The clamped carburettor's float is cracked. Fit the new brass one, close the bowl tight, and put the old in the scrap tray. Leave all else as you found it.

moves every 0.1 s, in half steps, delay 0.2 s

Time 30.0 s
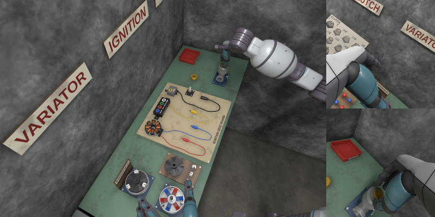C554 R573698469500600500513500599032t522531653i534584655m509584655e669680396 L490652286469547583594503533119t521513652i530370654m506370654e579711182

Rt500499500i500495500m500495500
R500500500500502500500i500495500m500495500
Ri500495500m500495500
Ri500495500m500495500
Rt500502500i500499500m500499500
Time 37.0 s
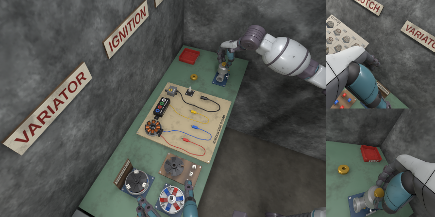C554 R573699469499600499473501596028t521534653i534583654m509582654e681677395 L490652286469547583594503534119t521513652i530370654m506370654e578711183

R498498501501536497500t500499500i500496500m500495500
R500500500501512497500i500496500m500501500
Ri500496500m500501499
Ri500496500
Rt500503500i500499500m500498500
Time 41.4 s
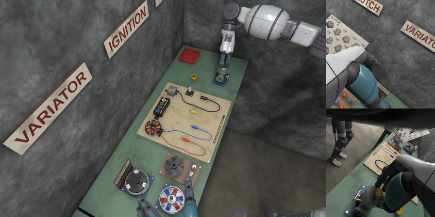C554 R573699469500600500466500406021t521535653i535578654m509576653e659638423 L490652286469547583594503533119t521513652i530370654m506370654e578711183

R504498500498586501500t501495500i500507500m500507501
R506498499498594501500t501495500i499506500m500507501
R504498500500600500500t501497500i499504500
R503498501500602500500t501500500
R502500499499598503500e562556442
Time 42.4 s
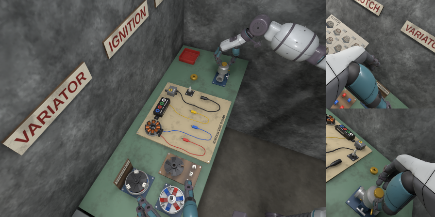C554 R574699469501600499405501531035t522530653i534585654m509585654e690664401 L490652286469547583594503533119t521513652i530370654m506370654e578711183

R497500499502594499500t500501500i500499500m500498500
R497502499501600497500t500504500i500496500m500495500
R496502500501604497500
R496500500501594497500t500503500i500496500m500495500
R496500502501574497500t500503500i500496500m500495500
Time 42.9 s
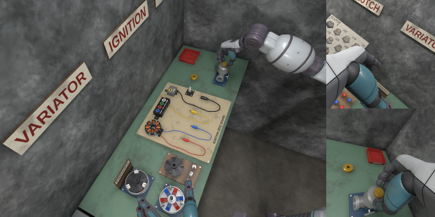C554 R574699469499600499460501592033t522531653i534584654m509584654e685674396 L490652286469547583594503533119t521513652i530370654m506370654e578711183

R498500501500542496500i500496500m500495500
Rt499503500i500496500m500495500
R502498499501502497500t499498500i500496500m499500500
R502500499i500496500
Rt499500500i500501500m500498499
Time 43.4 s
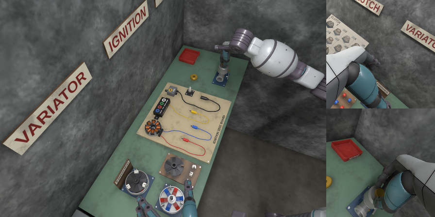C554 R573698469500600500513500599023t522535653i534578654m510578655e671679398 L490652286469547583594503533119t521513652i530370654m506370654e578711183

Rt501507499i499498499m500495499
R500500500500494500500t501513498i499495498m500493498
R500500500500472500500t501514497i499493498m499492497
R500500500501444502500t501511498i499495499m500494498
R502500499501420502500i499495499
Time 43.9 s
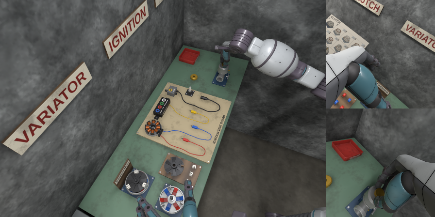C554 R573698469500600500509500600020t521536653i534576654m509576655e671678398 L490652286469547583594503533119t521513652i530370654m506370654e578711183

R502500499501408502500t501513497m500493498
R502500499501402502500t500514496i499493498m499492497
R502500499502402504500t500515495i499492497m499491496
R503498501500406504500t500515496
R503496501499408503500t500514496
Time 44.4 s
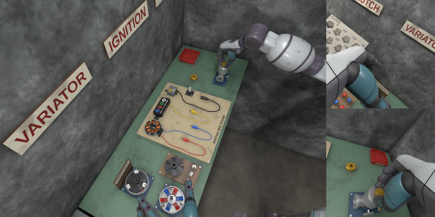C554 R573699469502600500437501578019t522537653i534576655m509576655e686672397 L490652286469546583594503533119t521513652i530370654m506370654e578711183

R501496502499410503500
R501496502499410503500
R501496502499410503500
R501498502501408502500
R501496502500404500500
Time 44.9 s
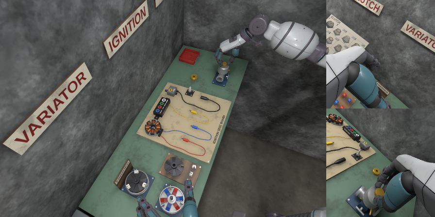C554 R574699468501600501400501506018t522537653i534576654m508576655e690661403 L490652286469547583594503533119t521513652i530370654m506370654e578711183

R498496501500402500500
R499496503500408500500t499514496
R498498501500422500500t498514496i499493498m500492497
R498496501499448498500t499506498i499497499m500496498
R501496502t500501500i499500500m500501500
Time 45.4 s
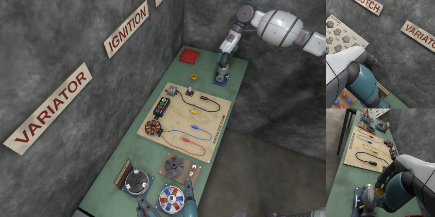C554 R574699469499600501429500430018t522537653i534576654m508575654e674648416 L490652286469547583594503534119t521513652i530370654m506370654e578711183

R501496502499510498500t500499500i500501500
R500498500499540498500m500501500e538520482
R502498499499568498500t500499500i500500499m500501500
R502498499498586501500t500499500i500501500m500502500
R503500501498594501500t500495500i500506500m500506500
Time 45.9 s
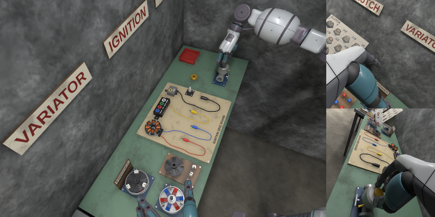C554 R573699469501600500426501432022t522535653i534577654m508577654e671645418 L490652286469547583594503533119t521513652i530370654m506370654e578711183

R503500501498596501500t500494500i500508501m500508500
R502500499500594500500
R501500497500590500500t500499500
R499500498501588502500m501501500
R499502498501586502500
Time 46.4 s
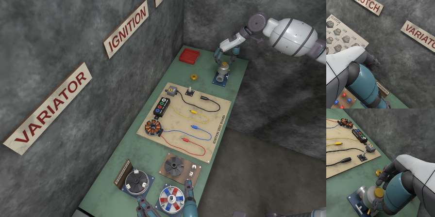C554 R574698469501600499400501510036t522529653i534585655m508585655e688657406 L490652286469547583594503533119t521513652i530370654m506370654e578711183

R499502498500586500500t499501500
R497502499499588498500e482542480
R497504499499592498500i500498500m500499500
R496504500501596497500t500504500i500494500m500495500
R498504501501598497500t500505500
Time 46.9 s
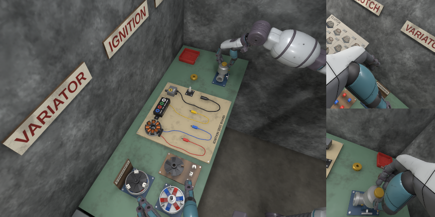C554 R574698469500600499437501578035t521530653i534586655m509586655e692666399 L490651286469547583594503533119t521513652i530370654m506370654e578711183

R498500501501590497500i500494500m500495500
R498500501501574497500t500504500i500494500m500495500
R498500501501546497500t500504500i500494500m500495500e455504513
R499502498500520496500t500499500i500494500m500495500
Rt501502499i499498499m500499499
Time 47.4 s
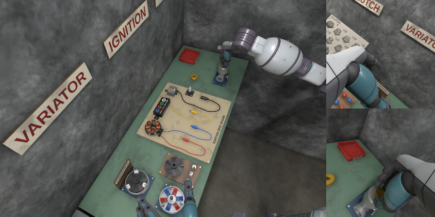C554 R573698469499600500508500600023t521535653i534577655m509578655e676674399 L490652286469547583594503534119t521513652i530370654m506370654e578711183

Rt501508498i499496498m499496498
R500500500500498500500t502515496i498493497m499494497
R500500500500478500500t502517496i498491497m499492497
R502500499500452500500t501513497i499494498m500494498
R504500498501428502500t501512497m500495498e567480489
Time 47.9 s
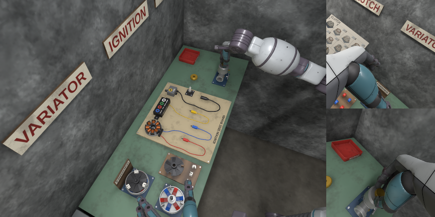C554 R573698469500600500511500599019t521536653i534574654m509577654e674674401 L490652286469547583594503533119t521513652i530370654m506370654e578711183

R504500498501412502500t501513497i499493498m500494498
R502498499501404502500t500515496i498492497m500493497
R503498501502404504500t500515496i498491497
R503498501500408504500
R503496501499410503500
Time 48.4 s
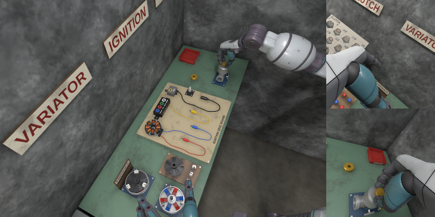C554 R573699469501600500443501582018t522537653i534575655m509577654e688668399 L490652286469546583594503533119t521513652i530370654m506370654e578711183

R501496502501412502500
R501496502502414504500
R501496502499414503500
R501496502498410501500
R499496503500406500500
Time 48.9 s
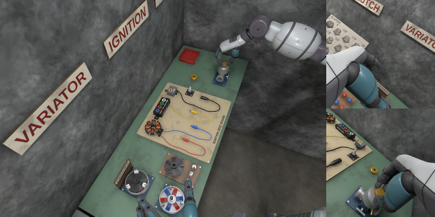C554 R573699468500600501401500516018t522537653i534575655m509577654e692658404 L490652286469547583594503533119t521513652i530370654m506370654e578711183

R499496503501404502500
R499496503501404502500
R499496503500414500500
R498496501499430498500t499511497i499493498m500494498e433442541
R499496503499460498500t500504499i500498499m500498499
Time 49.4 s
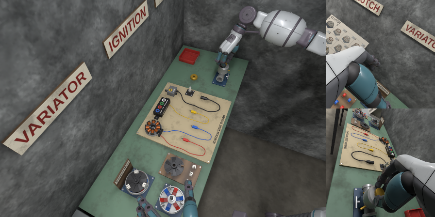C554 R574699469499600501423500436018t522537653i534575655m509577654e677647415 L490652286469547583594503534119t521513652i530370654m506370654e578711183

R499496503500490500500t500499500i500501500m500501500
R500496500500524500500
R502498499499552498500i499500500m500501500
R502498499497576499500t500499500i499501500m500501500e569544463
R503500501498590501500t500498500i500503500m500503500
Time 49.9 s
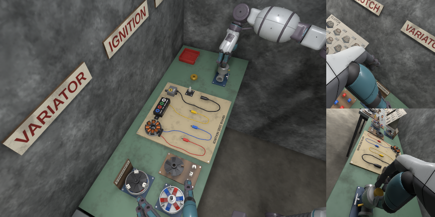C554 R574699469500600500431500428022t522535653i534577655m509578655e670641420 L490652286469547583594503533119t521513652i530370654m506370654e578711183

R503500501498594501500t500493500i500509500m500507500
R502498499500594500500t500494500m500507500
R499498498500590500500t500497500i500505500
R499500498501586502500t500501500e540544456
R499502498501584502500e515568451
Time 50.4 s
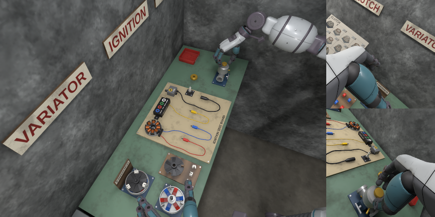C554 R574698469501600499400501500036t522529653i534586655m509585655e688652409 L490652286469546583594503533119t521513652i530370654m506370654e578711183

R499504498500584500500
R497504499500586500500e489550472
R497504499499590498500
R496502497499592498500t499502500i500497500m500498500
R496502497501596497500t499504500i500494500m500495500
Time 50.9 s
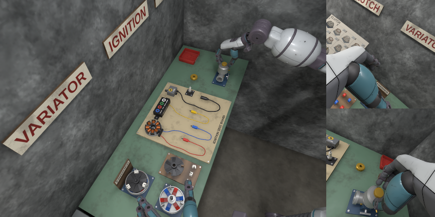C554 R574699469500600499429500571035t522531653i534586655m509586655e692665399 L490652286469547583594503533119t521513652i530370654m506370654e578711183

R497504499501596497500t500504500i500494500m500495500
R498502501500584496500t500504500i500493500m500495500
R498500501500566496500t500503500i500494500m500495500
R498500501500538496500t500500501i500493500m500495500
Rt500499500i499493500m500495500
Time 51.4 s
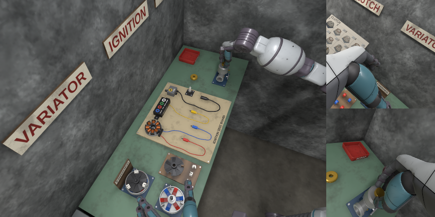C554 R573698469499600500502500600024t521535653i534578655m509580655e678674399 L490652286469547583594503534119t521513652i530370654m506370654e578711183

Rt501504499i499497499m500499499
Rt501511497i499496498m500497498
R501502497500494500500t502517496i499494497m499495497
R499500498500472500500t501513497i499494498m499496498
R501500497500444500500m500495498e554482494
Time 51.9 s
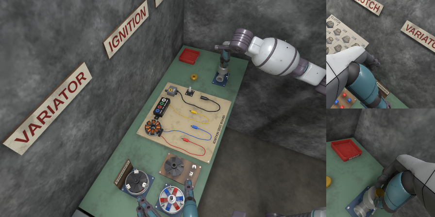C554 R573698469500600500512500599020t521535653i534575655m509577654e673675400 L490652286469547583594503533119t521513652i530370654m506370654e578711183

R502500499503420501500i499493498
R504500498501408502500t502512497
R504498498501404502500t502514496i498491497m499494498
R502498499502406504500t501515496i498490497m499492497
R502498499500410504500
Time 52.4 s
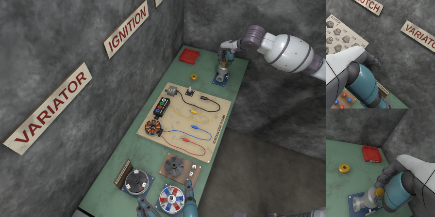C554 R573699469501600500453501588019t522537653i535576655m509577654e686670399 L490652286469547583594503533119t521513652i530370654m506370654e578711182

R503496501499412503500
R501496502499414503500
R500496500501414502500
R500496500501412502500
R500496500501408502500
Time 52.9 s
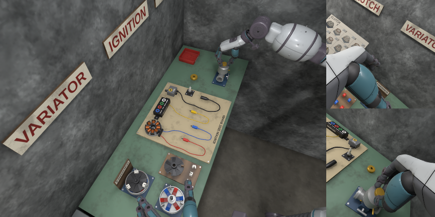C554 R573699468501600500404501527018t521538653i535575655m509576654e693660402 L490652286469547583594503533119t521513652i530370654m506370654e578711182

R500496500498406501500
R498498501500404500500
R498498501500406500500
R498496501500418500500
R498498501499438498500t500509498i498494498m500496499e442446536
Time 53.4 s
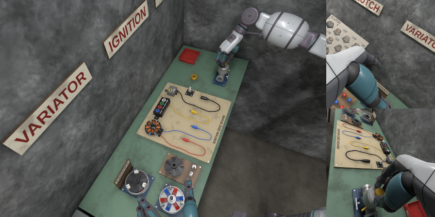C554 R574699469499600501416500446018t522537653i535575655m509576654e680650413 L490652286469547583594503534119t521513652i530370654m506370654e578711183

R500498500499468498500t500502500i500499500m500499500
R500498500499500498500t499500500i500501500m500501500
R500498500499534498500t499500500m500501500
R502498499499560498500t499500500i500501500m500502500
R502498499498582501500t500500499i500501500m500502500
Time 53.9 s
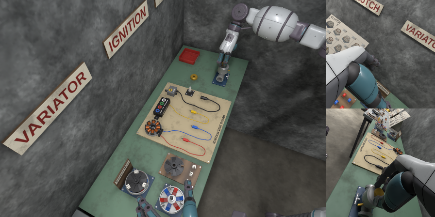C554 R574699469500600500437500423021t522535653i535576655m509577654e669640420 L490652286469547583594503533119t521513652i530370654m506370654e578711183

R502498499498592501500t501497499i500504499m500504499
R504500498498596501500t501493499i499510499m500507500
R502500499500594500500
R500500500500590500500t500497500i499505500
R499500498501584502500t500501501m500502500
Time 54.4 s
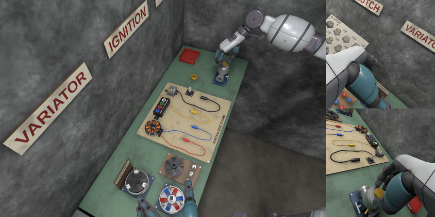C554 R574698468501600499401501488032t522530653i534583654m509583654e685653410 L490652286469546583594503533119t521513652i530370654m506370654e578711183

R499502498501582502500
R499502498500582500500
R497502499500584500500
R497504499500588500500
R497504499499590498500t499503500i500498500m500498500
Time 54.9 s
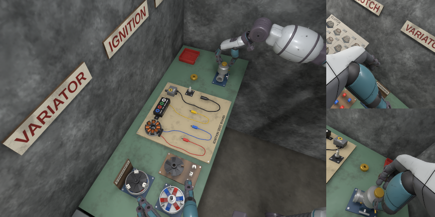C554 R574698469500600499421501561036t522530653i534586654m509586654e695659402 L490652286469547583594503533119t521513652i530370654m506370654e578711183

R497502499501594497500t499506500i500495500m500495500
R497502499501594497500
R498502501501584497500t500505500i500495500m500495500
R498500501500564496500t500505500i500495500m500495500
R500500500500536496500t501500500i500495500m500495500
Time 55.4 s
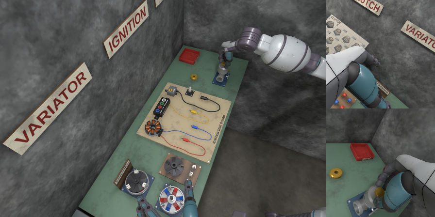C554 R573698469498600500491500600026t521535654i534581655m509581654e684668401 L490652286469547583594503534119t521513652i530370654m506370654e578711183

R500500500i500495500m500495500
Rt501503499i500499500m500499500
Rt501510498i499498499m500497499
R499500498500492500500t501517496i499495498m500495497
R500500500500468500500t501519495i499492498m500493497e534488495
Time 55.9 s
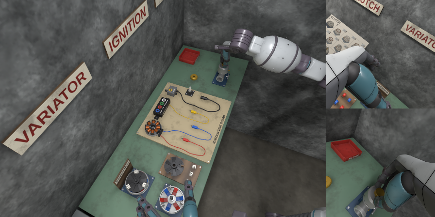C554 R573698469500600500513500599021t521535654i534577655m509577655e676669403 L490652286469547583594503533119t521513652i530370654m506370654e578711183

R500500500500442500500i499492498
R503500501501420502500m500492497
R503500501501408502500e571476484
R503498501502404504500
R501498502502406504500
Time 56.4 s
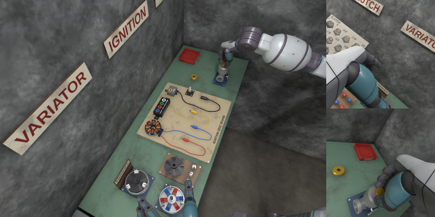C554 R573699468501600500468500595018t521538653i534577655m509577655e685666402 L490652286469547583594503533119t521513652i530370654m506370654e578711182

R501498502502410504500
R501496502501414502500
R501496502499418503500
R499496503499418503500
R499496503499416503500
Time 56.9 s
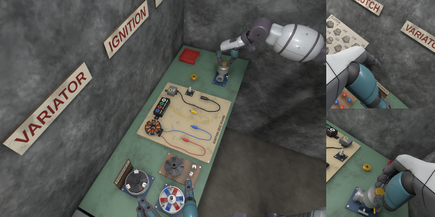C554 R574699468501600501409501541018t521539653i534577655m509578655e695657403 L490652286469547583594503533119t521513652i530370654m506370654e578711183

R498496501501414502500
R498498501501410502500
R498498501500406500500
R496496500500404500500
R496496500500414500500e422434549
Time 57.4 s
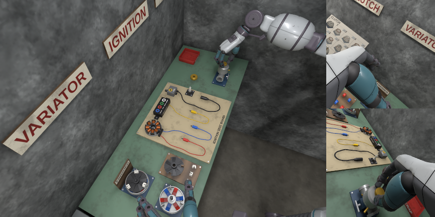C554 R574699469500600501407500464018t522538653i534577655m509577655e686649411 L490652286469547583594503533119t521513652i530370654m506370654e578711183

R497496499500432500500t500512497i499495498m500495498
R497496499499462498500t499504499i500499499m500499499
R497498499499494498500t499500500i500501500m500501500
R499496498499528498500t499500500m500501500
R501498497497554499500t499500499i500501500m500502500
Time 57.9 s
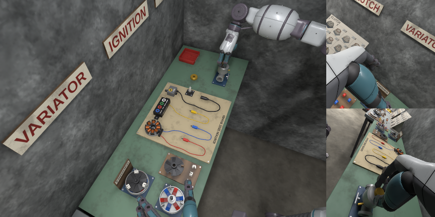C554 R574699469500600500441500420020t522537654i534577654m509577654e669637421 L490652286469547583594503533119t521513652i530370654m506370654e578711183

R502500499498578501500i500501500m500502500
R503500501498592501500t501499499i500504500m500504500e583554451
R504498498498594501500t501495499i500507500m500507500
R502496499498592501500t501494500i500507500
R501500497500588500500t500496500e550554450
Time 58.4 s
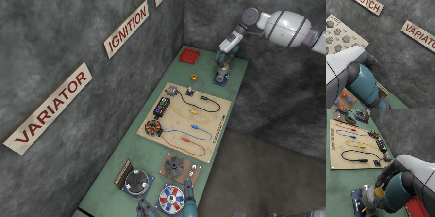C554 R574699469501600500405501468026t521534653i534580655m509581654e682646414 L490652286469547583594503533119t521513652i530370654m506370654e578711182

R499502498500584500500e532562451
R499502498501584502500t500501500i499500500
R498500501501584502500
R499504498500584500500
R499502498499586498500e479540486
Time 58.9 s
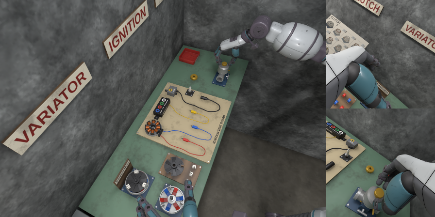C554 R574698469500600499410500544035t522530653i534586655m509586654e694658403 L490651286469547583594503533119t521513652i530370654m506370654e578711183

R497502499499592498500t500501500i500498500m500498500
R496504500501596497500t500504500i500495500m500495500
R496502500501596497500
R498502501501586497500t499504500i500495500m500495500
R500500500501570497500t499503500i500495500m500495500
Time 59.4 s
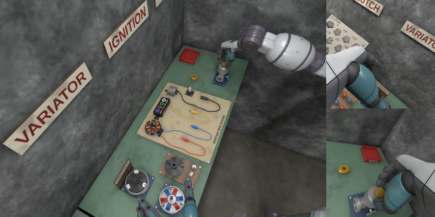C554 R573698469499600499471500596030t522532653i533583655m509582654e688667400 L490651286469547583594503534119t521513652i530370654m506370654e578711183

R500500500501542497500t500503500i500495500m500495500
Rt500503500i500495500m500495500
Ri500499499m500498499
R500500500499500498500t501508498i499497499m500496498
R499500498499496498500t501513497i499495498m500495497
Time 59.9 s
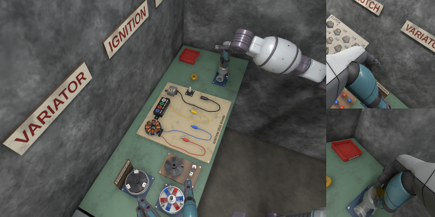C554 R573698469499600501513500599021t521535653i534577655m509577655e676671402 L490652286469547583594503533119t521513652i530370654m506370654e578711183

R499500498500474500500t501510497e527488499
R500500500500448500500t501511498i499494499m499494498
R502500499501424502500
R503500501501410502500t501511497i499493498m500493498e571476484
R503500501502404504500t501513496
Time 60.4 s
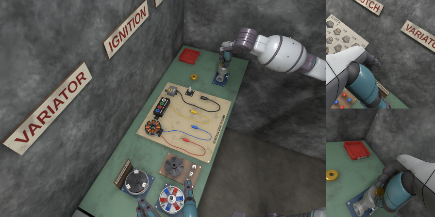C554 R573698469501600500487500599019t521537653i533577655m509577654e681669402 L490652286469547583594503533119t521513652i530370654m506370654e578711183

R503498501502404504500t501515496i499491497m500491497
R502498499502410504500
R501498502499416503500m499491496
R501496502499418503500
R501496502499418503500
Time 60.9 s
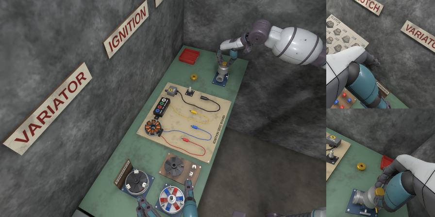C554 R573699468501600501417500557018t522538653i534576655m509577655e694660401 L490652286469547583594503533119t521513652i530370654m506370654e578711183

R501496502501416502500
R498496501501414502500
R498498501501412502500
R498498501500406500500
R498498501500404500500
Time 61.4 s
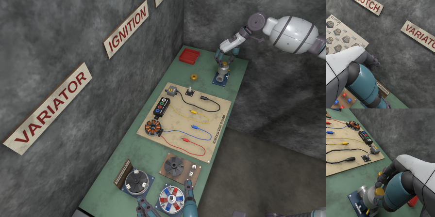C554 R574699468500600501401500484018t522538653i534576655m509576654e689652408 L490652286469547583594503533119t521513652i530370654m506370654e578711183

R498498501499414498500e421434552
R498498501499428498500t500512497i499494498m500494498
R498496501499456498500t500505498i500498499m500498499
R500498500499486498500t499500500i500501500m500501500
R499498498499520498500t499500500
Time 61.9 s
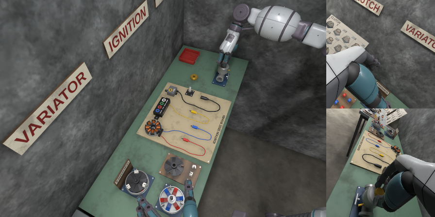C554 R574699469499600500438500421019t523537653i534576655m509576654e671639420 L490652286469547583594503534119t521513652i530370654m506370654e578711183

R502498499497550499500t499500500i500501500m500502500
R502498499498574501500t499500500i500501500
R504500500498590501500t500499499i500503500m500503500e580552455
R504498498498594501500t501495499i500507500m500507500
R502498499500592500500t500494499i500507500m500507500
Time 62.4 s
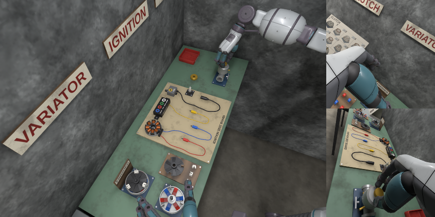C554 R573698469500600500414500449024t521534654i534578655m509578654e677644417 L490652286469547583594503533119t521513652i530370654m506370654e578711183

R499500498500590500500t500496500e553550451
R499502498498586501500t499499501e533566448
R499502498499584503500
R500502500500582500500t500501500
R499502498502582499500e502532478
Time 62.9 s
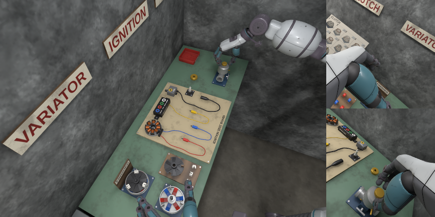C554 R573698468500600499404500528036t521529653i534586655m509585654e692656405 L490652286469547583594503533119t521513652i530370654m506370654e578711183

R499502498499586498500
R499504498499592498500t500501500i499499500m500499500
R497502499501596497500t500504500i499495500m500496500
R497504499501598497500m500495500
R496502502501590497500t500504500i500495500m501495500
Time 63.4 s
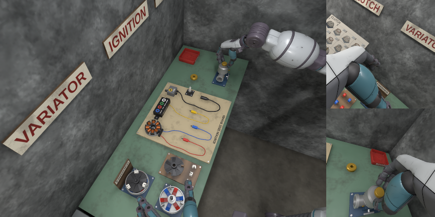C554 R574698468499600499452501588034t522531653i534585655m509585654e691665400 L490652286469547583594503534119t521513652i530370654m506370654e578711183

R498502501501574497500t500504500i500495500m501495500
R498500501500546496500i500495500m500495500
R500500500500520496500t499500500i500494500m500495500
Rt500502499i500499499m500499499
Rt501509498i500497499m500497498
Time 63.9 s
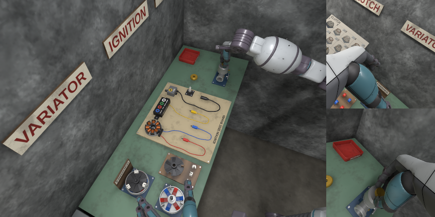C554 R573698469499600500512500599022t521535653i533577655m509578655e676671402 L490652286469547583594503534119t521513652i530370654m506370654e578711183

R499500498500498500500t502515496i499495498m499495497
R499500498500478500500t501511497i499495498m499496498
R500500500500452500500t501511497i499495498m500495498
R502498499501426502500t501510498
R503498501501410502500t501512497i499494498m500494498e574476485
